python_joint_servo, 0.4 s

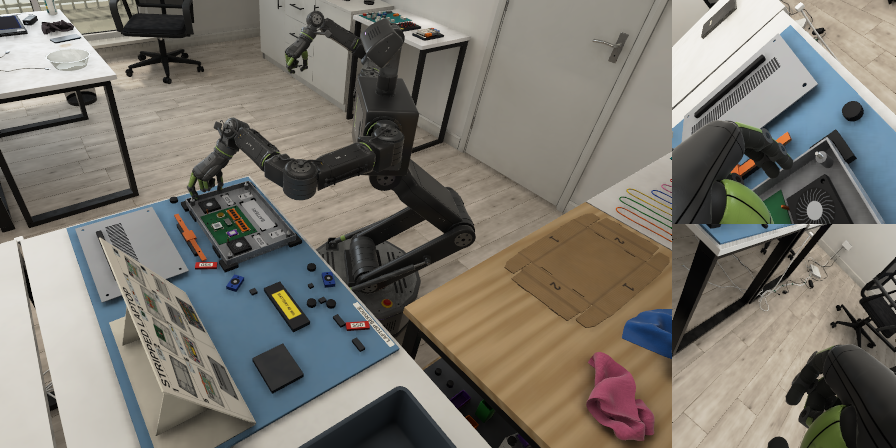R joints 98 105 -69 103 118 -89 -36, 304 -478 206, 0 0 -100, 76 64 0, 17, tips 17 24 107, 17 70 108, 7 43 74, -10 40 66, -21 39 59. L joints 88 37 -85 91 52 -90 83, 591 210 83, 0 1 -100, -87 -50 -1, 61, tips 15 -9 125, 24 -84 125, 6 -85 125, -10 -41 64, -21 -39 59. Torso joints 257. Base. Camera 333 1417 954, -10 -76 -64, -99 7 7
right.servo_j([1.703, 1.832, -1.206, 1.795, 2.064, -1.545, -0.623])
right.gripper.move(0.017)
right.move_thumb(0.017, 0.024, 0.107)
right.move_index(0.017, 0.070, 0.108)
right.move_middle(0.007, 0.043, 0.074)
right.move_ring(-0.010, 0.040, 0.066)
right.move_little(-0.021, 0.039, 0.059)
left.servo_j([1.539, 0.652, -1.484, 1.596, 0.901, -1.562, 1.442])
left.gripper.move(0.061)
left.move_thumb(0.015, -0.009, 0.125)
left.move_index(0.024, -0.084, 0.125)
left.move_middle(0.006, -0.085, 0.125)
left.move_ring(-0.010, -0.041, 0.064)
left.move_little(-0.021, -0.039, 0.059)
torso.move(0.257)
base.move(0.000, 0.000, 0.000)

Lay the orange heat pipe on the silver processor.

right.servo_j([1.704, 1.831, -1.203, 1.795, 2.063, -1.548, -0.621])
right.gripper.move(0.018)
right.move_index(0.018, 0.069, 0.108)
right.move_ring(-0.010, 0.040, 0.065)
left.servo_j([1.561, 0.688, -1.511, 1.577, 0.921, -1.518, 1.409])
left.gripper.move(0.038)
left.move_thumb(0.015, -0.020, 0.125)
left.move_index(0.024, -0.073, 0.125)
left.move_middle(0.006, -0.073, 0.125)
left.move_ring(-0.010, -0.041, 0.066)
